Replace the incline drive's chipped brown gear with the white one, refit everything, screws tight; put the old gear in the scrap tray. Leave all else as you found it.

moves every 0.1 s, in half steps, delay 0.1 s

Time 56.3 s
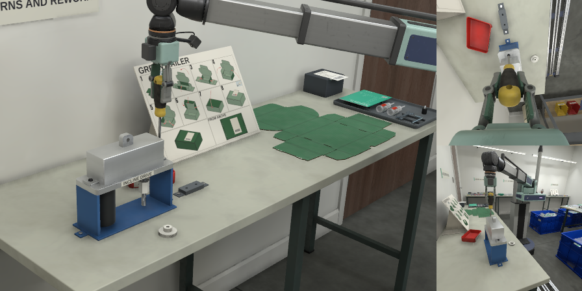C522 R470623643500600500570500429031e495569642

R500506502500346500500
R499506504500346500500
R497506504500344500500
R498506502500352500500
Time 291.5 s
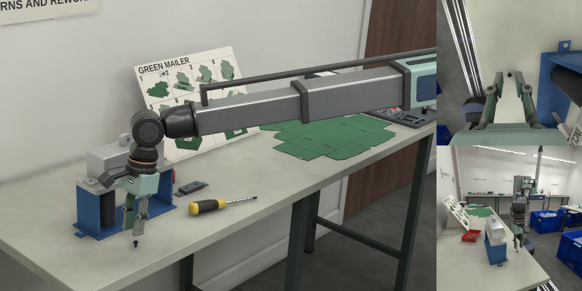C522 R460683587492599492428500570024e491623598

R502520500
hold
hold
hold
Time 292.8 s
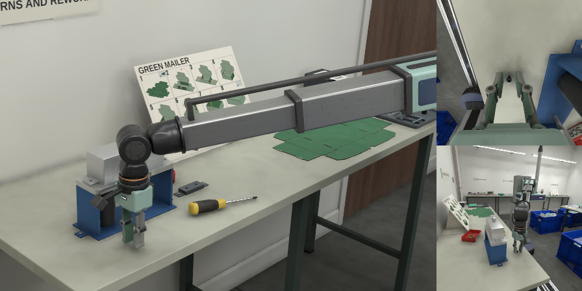C522 R460691587500600500427500568024e484629593

R500504500500500500476
hold
hold
hold
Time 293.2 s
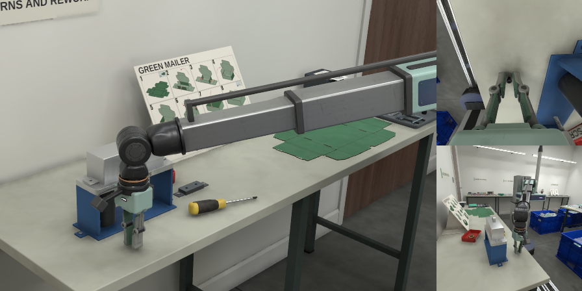C522 R460691587500600500427500568010e484630593

hold
hold
R500486498
R500468498
R500440500
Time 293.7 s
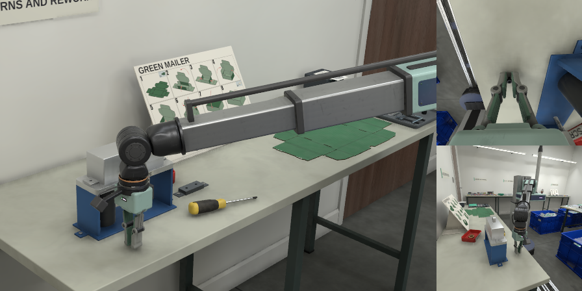C522 R460691587500600500427500568009e484630593

R500418500
R498390502
R493368505
R479352512
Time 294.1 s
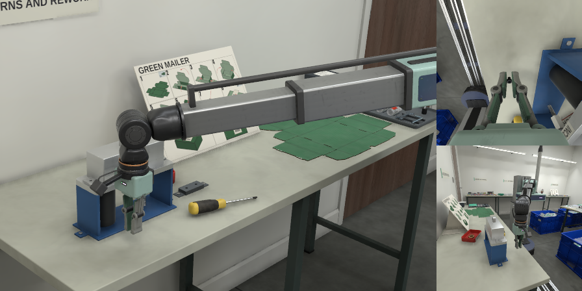C522 R460679587500600500427500568009e485619593

R463348523
R439354537
R419366547
R405386556
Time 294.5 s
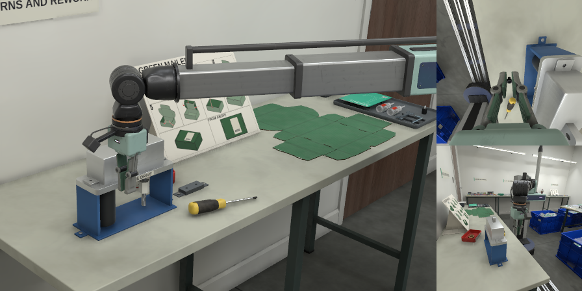C522 R455655590500600500427500568009e480598595

R398412561
R404456558
R419502547
R444544534
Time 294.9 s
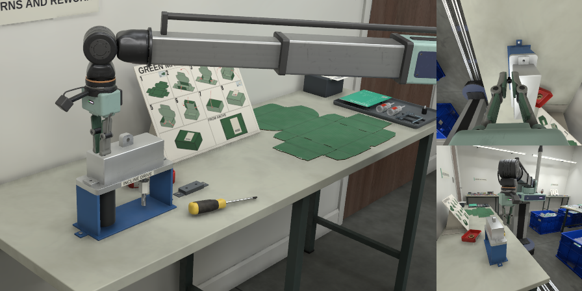C522 R440640599500600500427500568009e464584603

R468568518
R486574507
R495568503
R500552502
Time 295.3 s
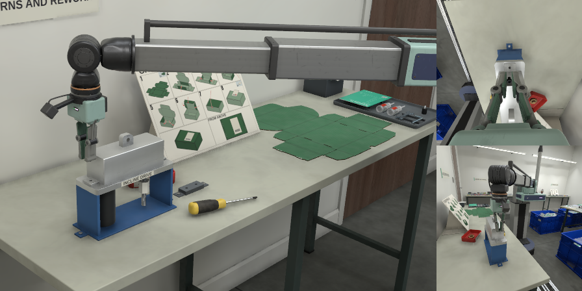C522 R433648603500600500427500568009e457592607

R502540500
hold
R500510500
hold
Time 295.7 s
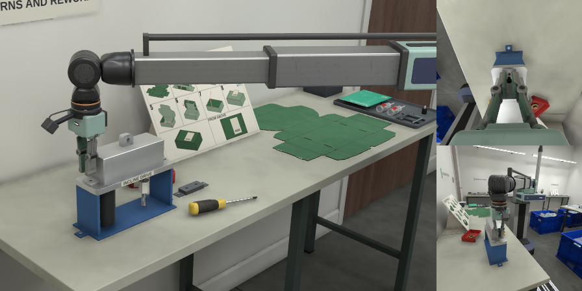C522 R433655603500600500427500568009e457598607

hold
hold
R500506500
R500512500
R500516500
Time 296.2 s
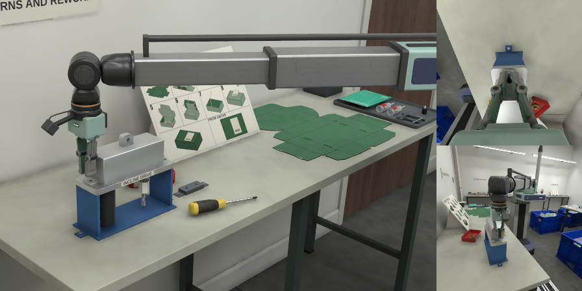C522 R433656603500600500427500568009e457599607

R500514500
R500510500
hold
hold
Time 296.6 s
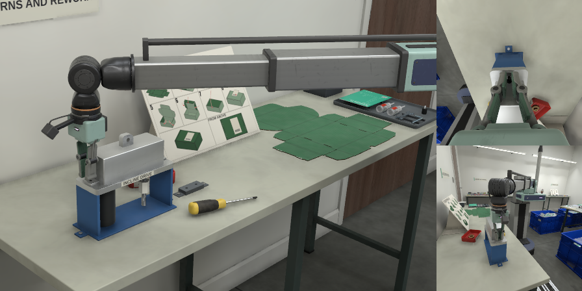C522 R433658603500600500427500568009e457601607

hold
hold
R502502500
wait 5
R500502500
hold
R500504500
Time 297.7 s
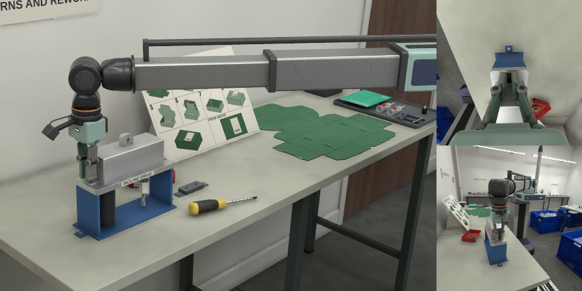C522 R433659603500600500427500568009e458601607

hold
R500504500
hold
R500504500
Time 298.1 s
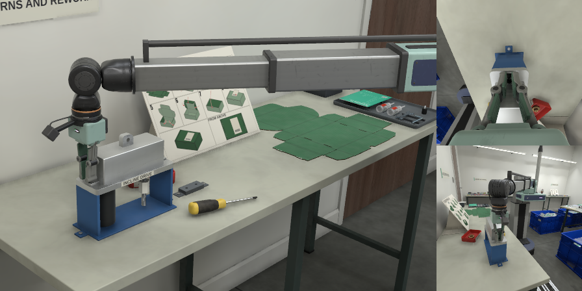C522 R433659603500600500427500568009e458602607

R500504500
hold
R500502500
hold
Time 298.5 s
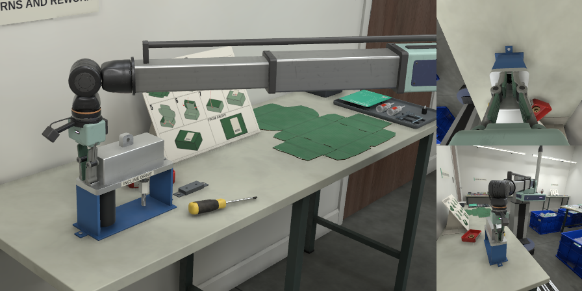C522 R433660603500600500427500568009e457602607

hold
R500500500500500500513
hold
hold
hold
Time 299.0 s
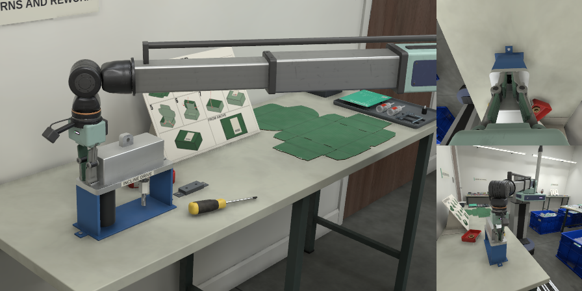C522 R433660603500600500427500568012e458602607

hold
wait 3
R500486500
R500470500500500500534
R500444500
